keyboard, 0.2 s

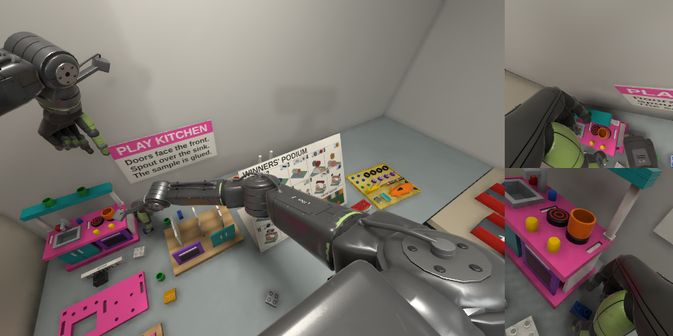R -385 609 333, -19 95 -23, -78 0 62, 27, tips 15 18 125, 15 76 125, 7 44 74, -10 40 66, -21 39 59. L -397 302 372, 17 98 -6, 94 -18 -29, 27, tips 15 -18 124, 15 -76 125, 6 -44 74, -10 -40 66, -22 -39 59. Base. Camera 1439, 0 70 71, 100 0 0

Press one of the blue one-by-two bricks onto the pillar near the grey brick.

R> f4 w2 x8 thumb 0 6 0 index 0 -5 0
